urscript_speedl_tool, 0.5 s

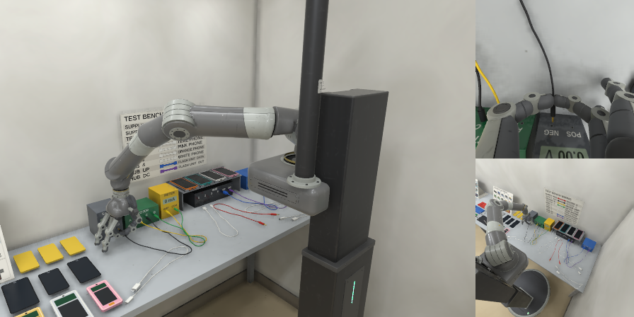R -445 689 1182, -4 100 3, -69 0 -73, 0, tips 0 -13 158, 30 94 176, 0 6 160, -30 94 177. Base. Camera 721, 0 30 96, 100 -1 0

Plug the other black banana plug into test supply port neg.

speedl(in_tool([-0.030, -0.004, 0.013, 0.00, 0.00, 0.00]), a=5)
rq_move(255)
set_thumb([0.000, 0.000, 0.000])
set_index([0.000, 0.000, 0.000])
set_middle([0.000, 0.000, 0.000])
set_ring([0.000, 0.000, 0.000])
set_base([0.000, 0.000, 0.000])
